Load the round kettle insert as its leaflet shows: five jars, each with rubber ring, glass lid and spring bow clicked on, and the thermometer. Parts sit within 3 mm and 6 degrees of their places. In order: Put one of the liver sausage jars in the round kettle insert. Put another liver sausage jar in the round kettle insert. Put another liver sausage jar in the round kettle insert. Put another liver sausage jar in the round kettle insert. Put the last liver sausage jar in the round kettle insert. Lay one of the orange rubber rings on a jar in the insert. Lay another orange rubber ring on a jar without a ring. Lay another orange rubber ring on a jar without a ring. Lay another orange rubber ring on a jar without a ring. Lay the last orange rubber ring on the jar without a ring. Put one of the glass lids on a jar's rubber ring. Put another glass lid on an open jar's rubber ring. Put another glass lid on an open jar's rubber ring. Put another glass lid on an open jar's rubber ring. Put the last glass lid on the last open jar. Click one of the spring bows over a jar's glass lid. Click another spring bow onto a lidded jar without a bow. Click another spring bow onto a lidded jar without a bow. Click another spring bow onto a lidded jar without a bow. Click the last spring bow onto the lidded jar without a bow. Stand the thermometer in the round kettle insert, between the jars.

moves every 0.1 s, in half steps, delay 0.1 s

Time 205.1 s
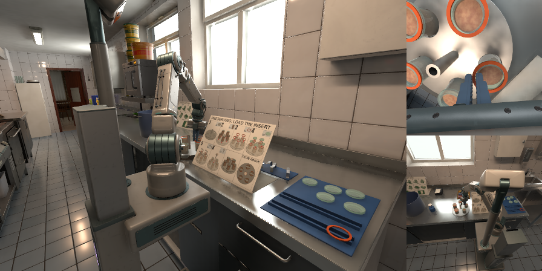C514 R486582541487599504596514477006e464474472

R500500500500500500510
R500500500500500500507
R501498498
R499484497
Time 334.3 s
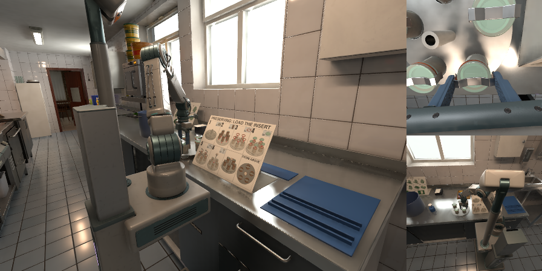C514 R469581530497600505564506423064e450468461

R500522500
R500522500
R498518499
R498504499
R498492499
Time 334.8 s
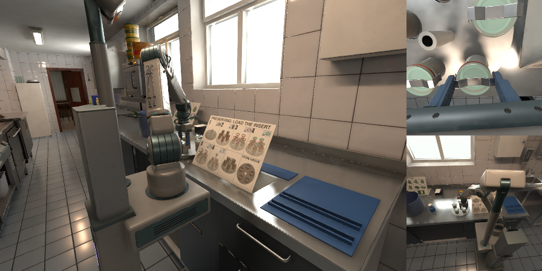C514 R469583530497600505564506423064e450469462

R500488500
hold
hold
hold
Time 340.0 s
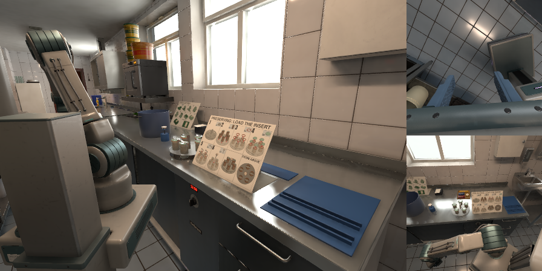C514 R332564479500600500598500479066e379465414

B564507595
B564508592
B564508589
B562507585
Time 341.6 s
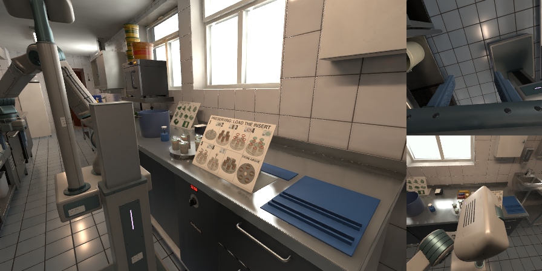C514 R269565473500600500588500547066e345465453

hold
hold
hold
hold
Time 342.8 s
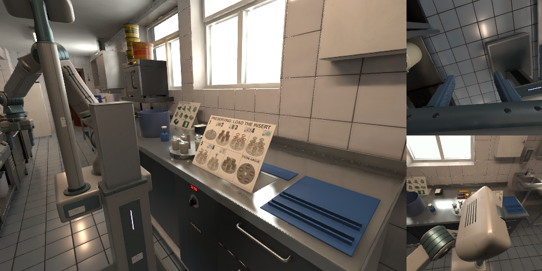C514 R275565480502600498589500545066e347464456

R569514607485508494500
R572512611483510493500
R573510609486510492500
R578508608490510494500e489504535
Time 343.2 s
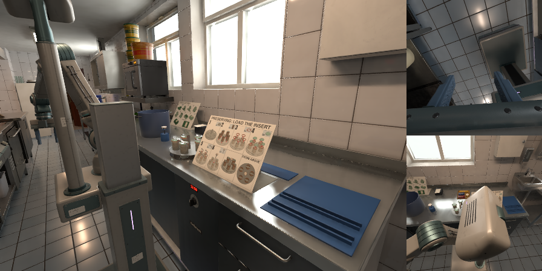C514 R290568502505599486592501539066e348463465

R582504605491510495500
R584500602495510497500
R586498603497510498500
R590498601498512499500
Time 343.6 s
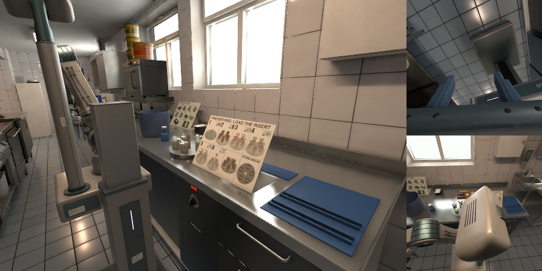C514 R307569524507598480595500532066e347464474

R590496601500512500500
R591494599503512499500e499508538
R592492597504514500500e496510539
R593492595506514501500
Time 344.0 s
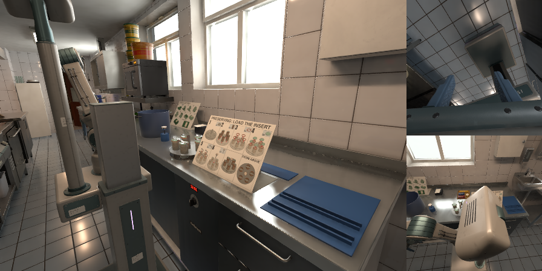C514 R326568544505598480597500524066e347465483

R594492596506514501500
R596492597506512501500
R594492596507512500500
R594490596507514500500
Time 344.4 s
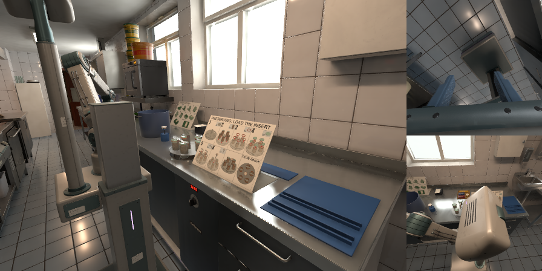C514 R346566564502599483599501515066e347468493

R595490595507514500500e501528570
R595492595507514500500e505534575
R595492595507514500500e512536579
R595492595507514500500
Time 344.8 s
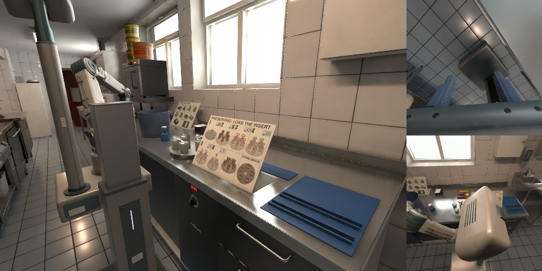C514 R366564583501599488600500505066e348473508

R597494596507514500500
R596496597507514500500
R597496596507514500500
R595496595509514501500
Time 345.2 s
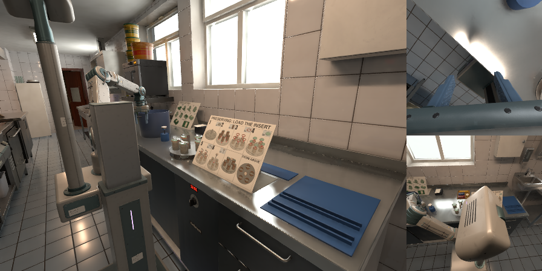C514 R387562603500600492600500494066e355482525

R595498595509514501500e562564580
R597500596507514500500e572576579
R594506594508512498500
R581520579507512500500
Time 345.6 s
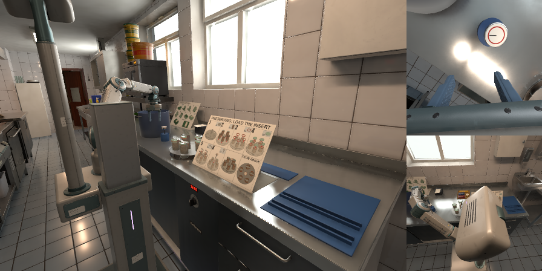C514 R407562623500600496599500485066e368496542

R563530562505510499500
R537534540
R514528520503502499500
R501516505
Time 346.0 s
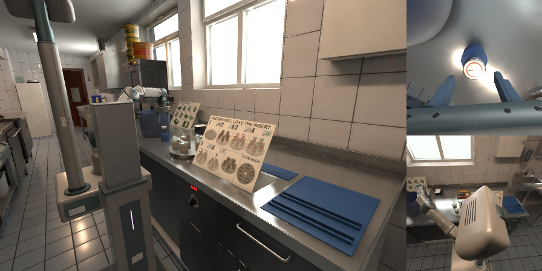C514 R419568634500600499598499479066e383510553

hold
hold
hold
hold
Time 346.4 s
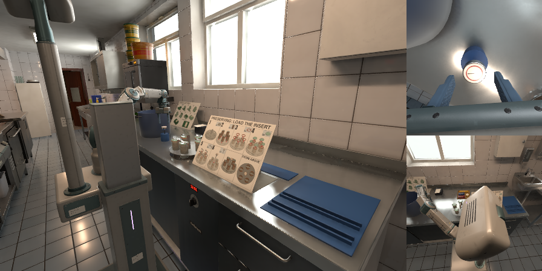C514 R419570634500600500598500479066e383511553

hold
R499510497
R500520496
R500536496
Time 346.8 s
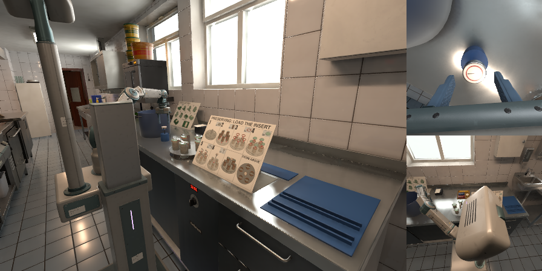C514 R419571634500600500598500479066e383511553

R499544497
R499540497
R500526500500500500472
hold
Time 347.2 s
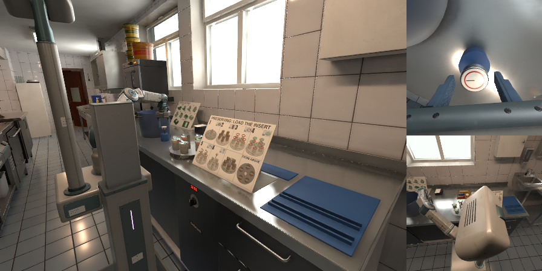C514 R419579633500600500598500479066e381512554

hold
R500500500
R500498500
R500486500
R501468498
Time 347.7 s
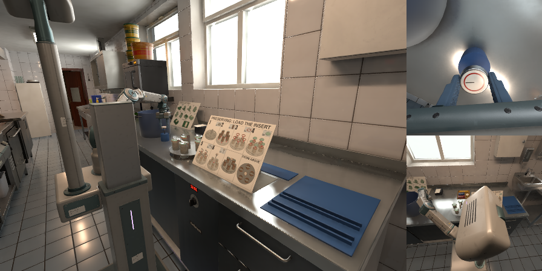C514 R419579633500600500598500479047e381513554

R501442498
R501422498
R505410491
R514410480e508470482
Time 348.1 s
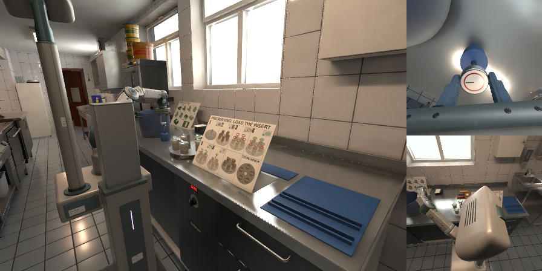C514 R419569633500600500598500479047e383510552

R534424450500498500500e495446469
R551440423e488426454
R565454404500496500500e488420445
R570462399500496500500e495428444
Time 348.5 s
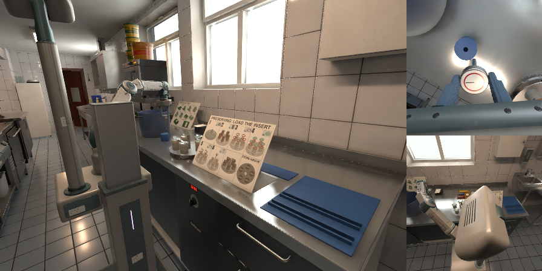C514 R425553624500600500598500480047e383499546

R571470398e502436445
R571472398500496500500e508442447
R572474396
R572476396498496499500
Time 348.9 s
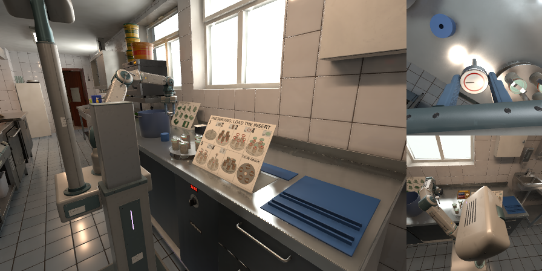C514 R439546603500600501598500483047e383485534

R574478397
R574478397498496499500
R573480394500496500500
R573484394500496500500e525474461
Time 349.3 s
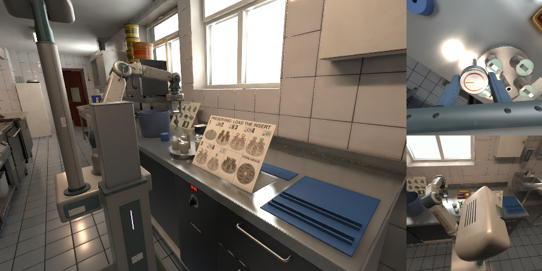C514 R454542581500600500599500485047e387475524

R572488396
R568496403500498500500
R556514419500496500500
R542530439
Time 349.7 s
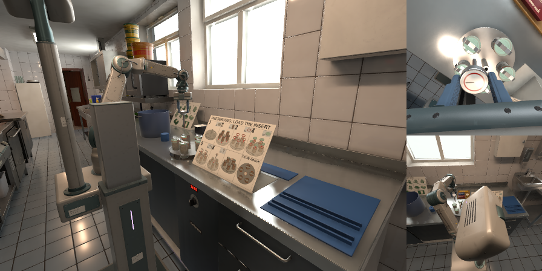C514 R469540559500600501599500487047e393470515

R523536469
R509530489
R501516498
hold
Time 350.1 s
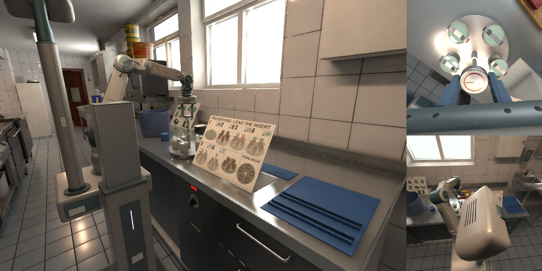C514 R475546551500600500599500489047e396470514

hold
hold
R499508495497500501500
R498516492
R499520495
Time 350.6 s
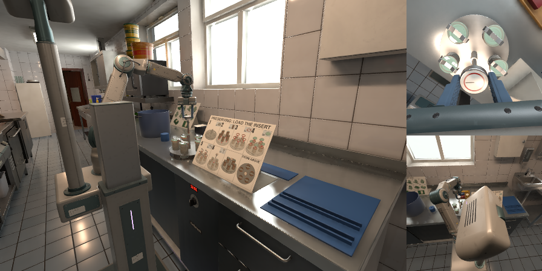C514 R475547551500600500599500489047e396470515

R498516499
R500510500
hold
hold
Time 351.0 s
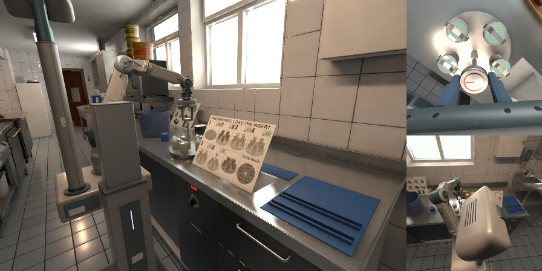C514 R474551550500600499599500489047e396471515

hold
R500506500
R500518500
R500536500
R500548500e501514522
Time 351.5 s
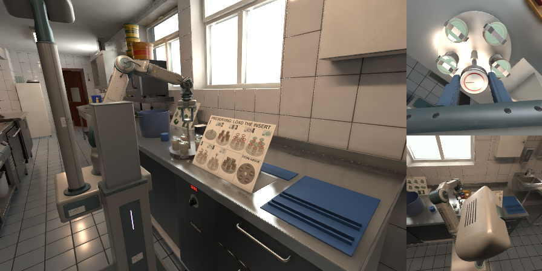C514 R475552550500600499599500489047e396471516

R500558500
R499560502
R500556500
R500548500
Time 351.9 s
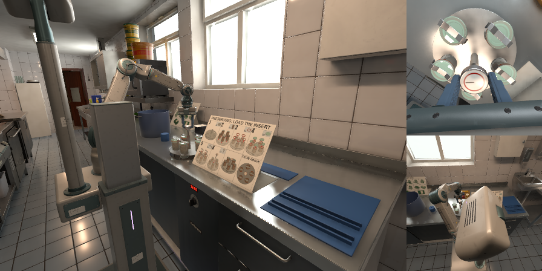C514 R474564550500600499599500489047e397474520

R500536500
R499522502
R500510500
hold
